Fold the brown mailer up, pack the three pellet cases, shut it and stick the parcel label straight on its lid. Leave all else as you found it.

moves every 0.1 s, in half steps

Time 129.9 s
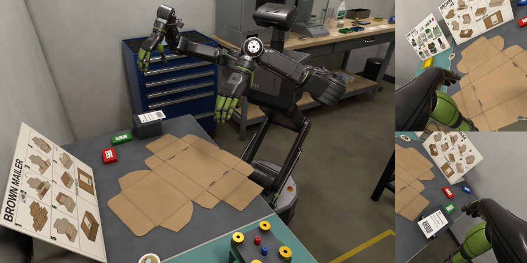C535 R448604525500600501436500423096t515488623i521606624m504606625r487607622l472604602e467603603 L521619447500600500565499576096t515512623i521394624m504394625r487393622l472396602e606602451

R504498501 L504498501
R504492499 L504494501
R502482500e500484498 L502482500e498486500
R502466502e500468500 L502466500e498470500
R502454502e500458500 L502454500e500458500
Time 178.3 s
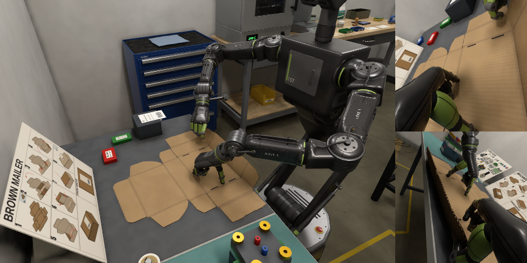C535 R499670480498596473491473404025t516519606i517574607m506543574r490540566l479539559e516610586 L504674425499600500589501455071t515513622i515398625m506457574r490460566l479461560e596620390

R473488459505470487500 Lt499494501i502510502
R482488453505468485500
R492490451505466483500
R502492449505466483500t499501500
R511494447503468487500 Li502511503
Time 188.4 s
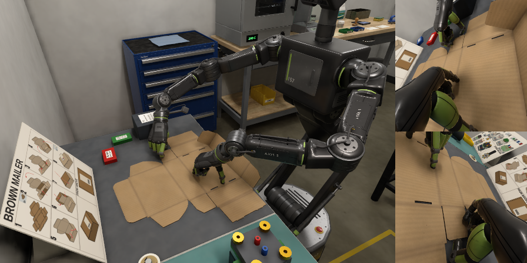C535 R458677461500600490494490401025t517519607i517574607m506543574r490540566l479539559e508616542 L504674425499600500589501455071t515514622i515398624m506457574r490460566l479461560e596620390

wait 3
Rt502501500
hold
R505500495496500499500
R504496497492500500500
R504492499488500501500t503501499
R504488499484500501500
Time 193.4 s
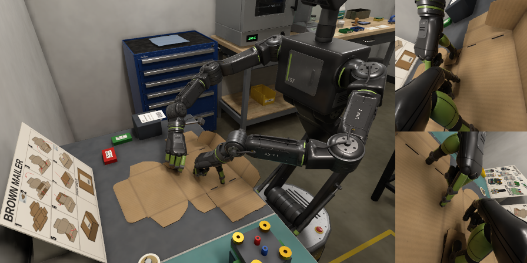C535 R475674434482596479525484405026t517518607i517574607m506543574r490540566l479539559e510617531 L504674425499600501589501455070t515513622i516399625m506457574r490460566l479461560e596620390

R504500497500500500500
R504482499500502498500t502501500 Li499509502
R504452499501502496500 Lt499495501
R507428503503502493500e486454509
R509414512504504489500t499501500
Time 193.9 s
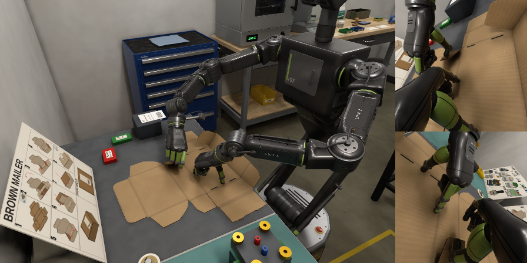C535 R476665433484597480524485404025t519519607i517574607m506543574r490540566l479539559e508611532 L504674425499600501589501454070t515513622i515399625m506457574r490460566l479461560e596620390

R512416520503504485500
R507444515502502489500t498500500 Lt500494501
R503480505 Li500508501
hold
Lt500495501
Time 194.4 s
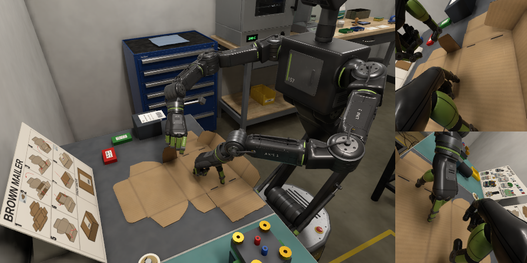C535 R478654436490598482521485403025t517519607i517574607m506543574r490540566l479539559e506605535 L504674425499600501589501454070t515513622i515399625m506457574r490460566l479461560e596620390

hold
Li500510502
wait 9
Lt501495501
hold
hold
Li501510502
hold
hold
hold
hold
hold
hold
Li500510502
Lt500495501
hold
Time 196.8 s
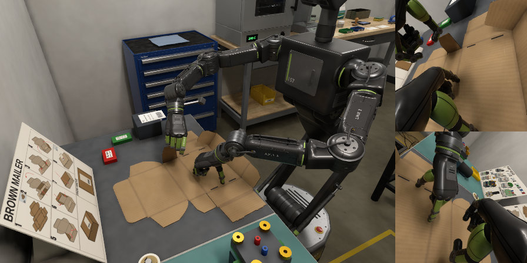C535 R478654436490598482521485403025t517519607i517574607m506543574r490540566l479539559e506605535 L504674425499600501589501454071t515513622i516399625m506457574r490460566l479461560e596620390

R497504525502502498500
R493510565503504495500
R491516592503504495500e492500581
R490516600503502493500
R490516598503502493500 Li500510502
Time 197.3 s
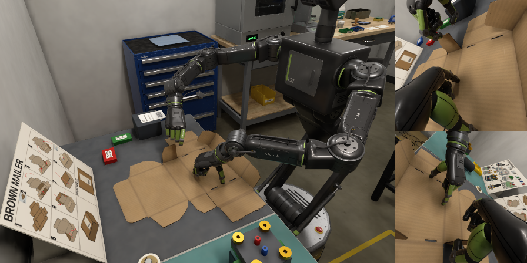C535 R477657456494599485517486403025t517519607i517574607m506543574r490540566l479539559e505606551 L504674425499600501589501454070t515513622i515399625m506457574r490460566l479461560e596620390

R491518596503502493500
R491518596503504493500
R489518596505504493500e515500570
R489518596505502495500e515496564
R491516596505502495500
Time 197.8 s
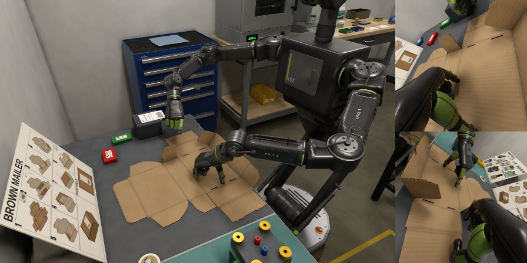C535 R474662483498599488514488402025t517519607i517574607m506543574r490540566l479539559e509607571 L504674425499600501589501454071t515513622i515399625m506457574r490460566l479461560e596620390

R493522585503504493500
R494532571503502495500
R495546546504500497500
R498554519
R500550502
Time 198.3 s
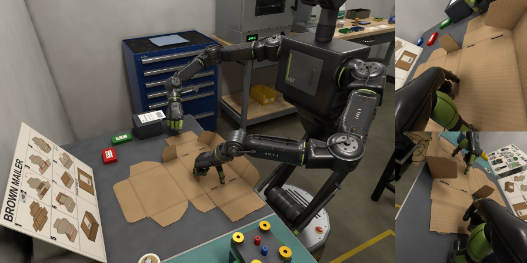C535 R473674496502599489512489401025t517519607i517574607m506543574r490540566l479539559e513611580 L504674425499600501589501454071t515513622i515399625m506457574r490460566l479461560e596620390

R502538498
R500520498
hold
R502502500
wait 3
R503502495
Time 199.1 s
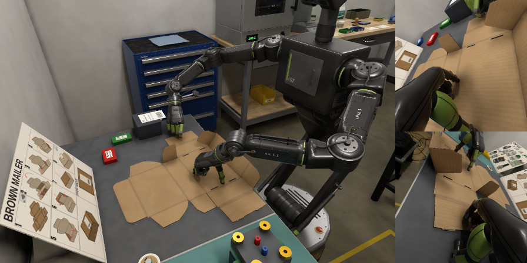C535 R473677496501599489512489401024t517520606i517574607m506543574r490540566l479539559e513613579 L504674425499600501589501454070t515513622i515399625m506457574r490460566l479461560e596620390

R506502491
R507502486
R507502486
R508502488e497494496 Lt501495501
R508502490
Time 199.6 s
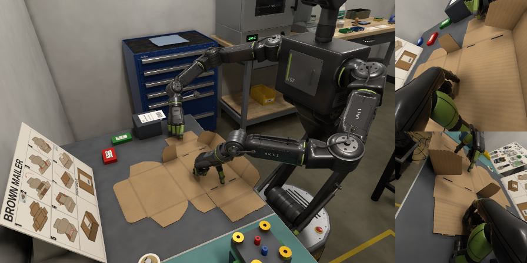C535 R474677494501599490512490401025t516519606i517574607m506543574r490540566l479539559e513613578 L504674425499600501589501454070t515513622i515399625m506457574r490460566l479461560e596620390

hold
hold
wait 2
R505502493
R506502491t501500500
hold
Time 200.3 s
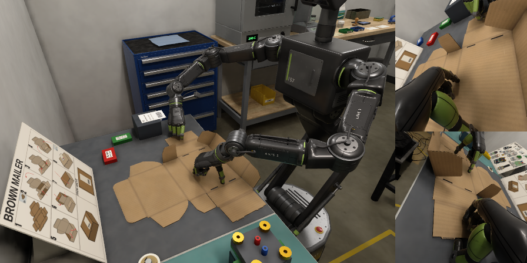C535 R475677493501599490512490401025t516519606i517574607m506543574r490540566l479539559e512613578 L504674425499600501589501454070t515513622i515399625m506457574r490460566l479461560e596620390

Lt502495501
Li501510502
Rt502500501
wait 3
R505502495
R507502492
Rt502500500
hold
hold
Lt501495501
Rt503500500
R505502495
R507502492
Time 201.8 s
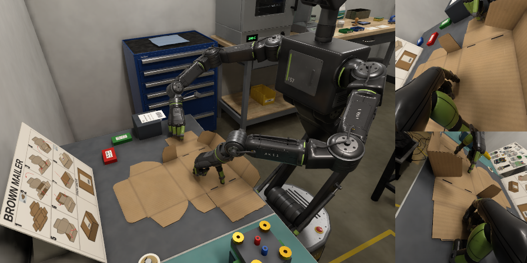C535 R475677492501599490512490401025t517519606i517574607m506543574r490540566l479539559e512613577 L504674425499600501589501454071t515513622i516399625m506457574r490460566l479461560e596620390

R509502492
Rt503501500
hold
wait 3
R505498497495500497500
R506494499491500498500t504502500
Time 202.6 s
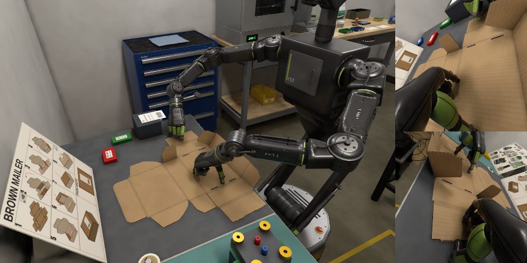C535 R475677492501599489512489401025t517519607i517574607m506543574r490540566l479539559e512613577 L504674425499600501589501454071t515514622i516400625m506457574r490460566l479461560e597620390

R506490499487502499500 Li500509502
R506486499483502497500
R506484499477500497500
R506480499474500495500
R505478497473500496500t504502499
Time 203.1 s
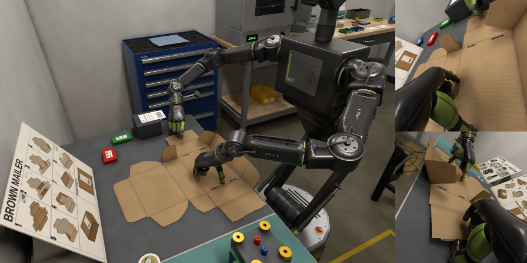C535 R475674492504596472511472405025t518519607i517574607m506543574r490540566l479539559e515616582 L504674425499600501589501454071t515514622i516400625m506457574r490460566l479461560e597620390

R507476496473500496500
R507474496475500497500
R509476494479500498500t503502499
R507484494487500499500
hold
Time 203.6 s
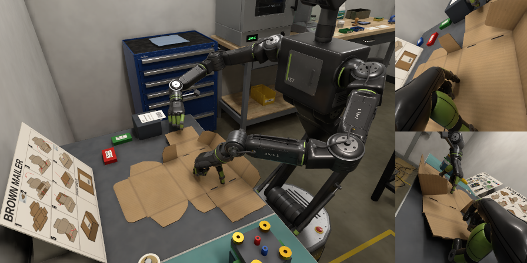C535 R476668491505589454511454412024t519520606i517574607m506543574r490540566l479539559e518620585 L504674425499600501589502454070t515514622i516400625m506457574r490460566l479461560e597620390

R507498494
hold
hold
Rt502500500 Li499509502
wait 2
R505498495t502500501
hold
Li500509502
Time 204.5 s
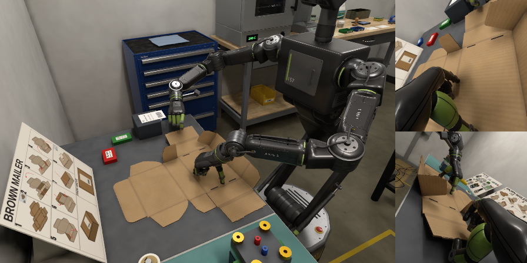C535 R476668491505588454511453412024t518519606i517574607m506543574r490540566l479539559e518620585 L504674425499600501589502454070t515514622i515400625m506457574r490460566l479461560e597620390

hold
Rt501500500
hold
Lt502495501
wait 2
R505496495496500499500 Lt503495501
R505490495493500497500
R505488495493500497500t501500499
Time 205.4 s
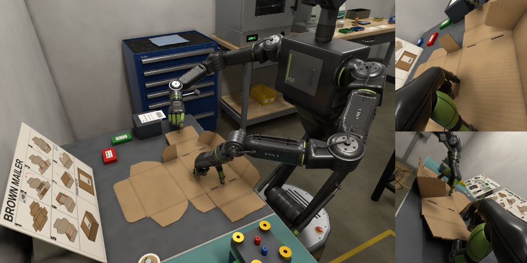C535 R476667491506587451510451414025t518519607i517574607m506543574r490540566l479539559e519621586 L504674425499600501589502454070t515514622i515400625m506457574r490460566l479461560e597620390

hold
hold
Rt502500500
Rt503500500 Lt503495501
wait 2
Rt503500500 Lt504495501
R505498495
R509490492496500499500
R512480487494500499500t503501500
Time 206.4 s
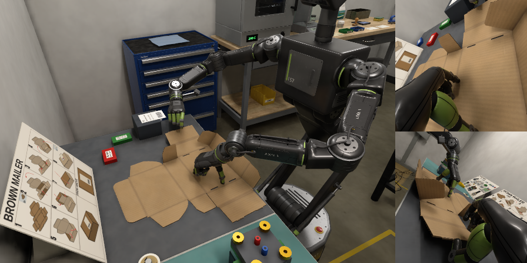C535 R476665491506586449510449415025t518519606i517574607m506543574r490540566l479539559e519621586 L504674425499600501589502454070t515514622i515400625m506457574r490460566l479461560e597620390

R510482490
R509492492498498498500
hold
hold
hold
hold
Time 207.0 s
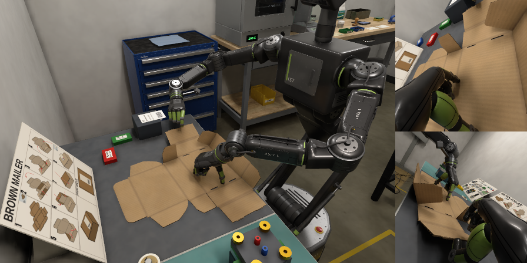C535 R476663490507585447511447416024t518520606i517574607m506543574r490540566l479539559e519621586 L504674425499600501589502454070t515513622i515400625m506457574r490460566l479461560e597620390

R512486481504500499500e494484499
R520472467508500500500
R527466452517498503500t502500500
R528470439525496503500
R530470430529494504500
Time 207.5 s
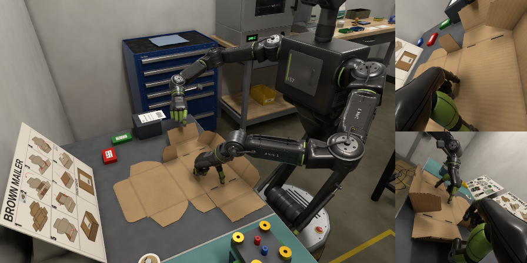C535 R480658482506591458513458410024t519520606i517574607m506543574r490540566l479539559e515614582 L504674425499600501589502454070t515513622i515400625m506457574r490460566l479461560e597620390

R530468430531494504500t500499501
R531468434530494506500t497500501e466448438
R533472434526496505500
R537478433519498504500t497500500
R536484437513498503500
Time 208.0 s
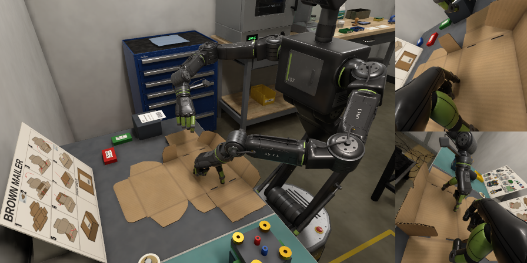C535 R489651465504598482518482403024t517519607i517574607m506543574r490540566l479539559e507603565 L504674425499600501589501454070t516513622i516400625m506457574r490460566l479461560e596620390

R518484470
R496482509500496500500
R478476539494492499500
R471474555489490498500
R468472564487488497500e512502547
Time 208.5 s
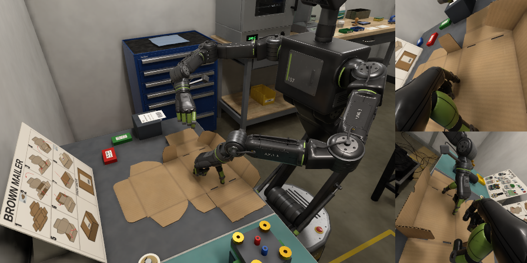C535 R487646468504598481523481405025t516519607i517574607m506543574r490540566l479539559e507602567 L504674425499600501589501454070t516513622i516400625m506457574r490460566l479461560e596620390

R468474570487486495500
R463480579482484493500 Li499509502
R462490582480484492500
R476496552487490495500
R491498516 Li499508501
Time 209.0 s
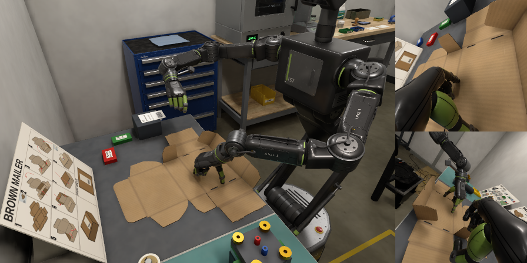C535 R479642486512594467533465413025t516519607i517574607m506543574r490540566l479539559e511606577 L504674425499600500589501454070t516513622i515400626m506457574r490460566l479461560e597620390

hold
Li499507501
hold
Li499508502
hold
Li499509502
hold
Li500508502
hold
Li500508501
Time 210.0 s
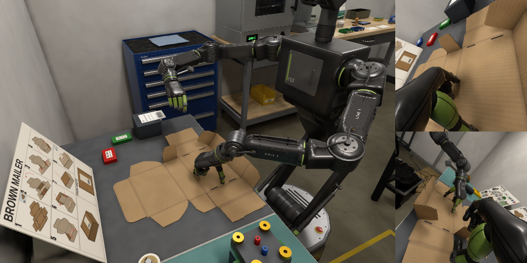C535 R479642486513594468534465412025t516519607i517574607m506543574r490540566l479539559e510606577 L504674425499600501589501454070t516513622i515400626m506457574r490460566l479461560e596620390

Li500507501
Li499506501
hold
hold
Li499507502
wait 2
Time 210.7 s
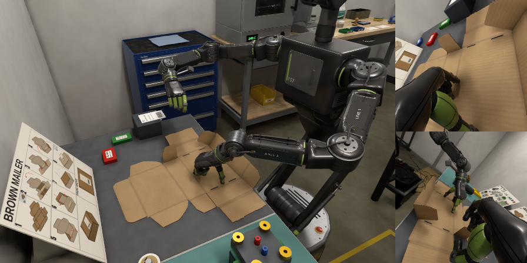C535 R479642486513594468534465412025t516519607i517574607m506543574r490540566l479539559e510606577 L504674425499600500589501454070t516513622i515400626m506457574r490460566l479461560e596620390

Li500506501
Li500505501
Li500503500
Li500501500
Li500500499
Li500498499
Li500497499
Li500496499
Li500495499
Li500495498
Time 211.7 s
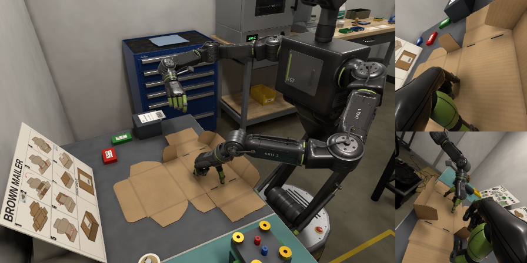C535 R479642486513594468534465412025t516519607i517574607m506543574r490540566l479539559e510606577 L504674425500600500589500454070t516512622i515399625m506457574r490460566l479461560e596620390

Li500495498
Li500494498
hold
Li500493497
hold
Li500494497
Li499493497
hold
Li499493497
hold
Li500493497
Li500492497
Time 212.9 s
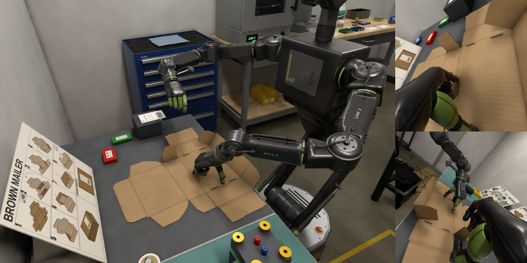C535 R479642486513594468534465412025t516519607i517574607m506543574r490540566l479539559e510606577 L504674424501600500589499454070t516511622i515396624m506457574r490460566l479461560e596620390

hold
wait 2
Li499500500
Li500501501
Li500502501
Li501503502
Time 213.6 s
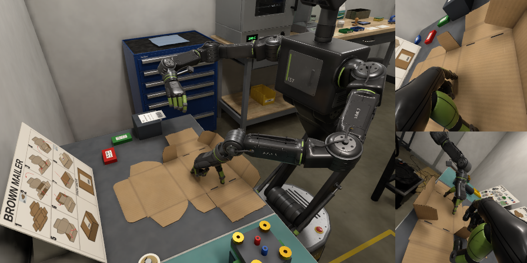C535 R479642486513594468533465412025t516519607i517574607m506543574r490540566l479539559e510606577 L504674424502600499589498454074t516512622i515389622m506457574r490460566l479461560e595620390

R495522507509508502500 Li501504502
R487556517517518505500 Li501505502
R483578524524524505500e507504515 Li500506502
R481580524524526505500e504500511
R484578522522522506500e503504505 Li500507503
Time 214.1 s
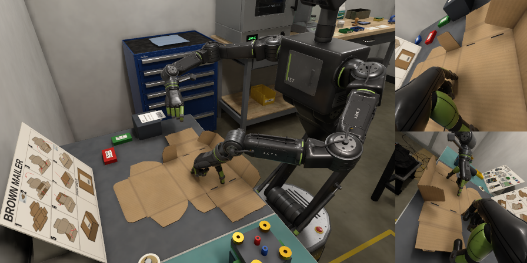C535 R475657491506598481520480404025t516519607i517574607m506543574r490540566l479539559e512606579 L504674425501600499589499454074t516513622i515391622m506457574r490460566l479461560e596620390

R487576517518518507500e502512500
R494572509511510504500e501518494 Li501508503
R498566502504504501500 Li501508503
R500550500 Li501509503
R502534498
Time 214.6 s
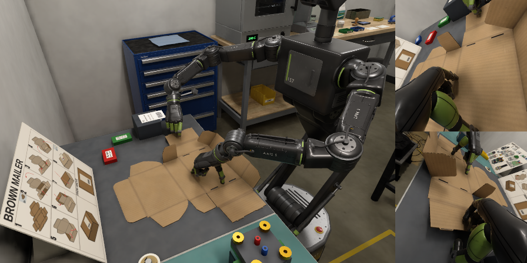C535 R472675494502599489512489401025t516519607i517574607m506543574r490540566l479539559e512611578 L504674425501600499589499454074t516513622i515392623m506457574r490460566l479461560e596620390

R502518498500500502500 Li501509503
Li501509503
R502502500 Li501510503
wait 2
Ri499501500
Ri499501501 Li501510503
R505502495 Li501511503
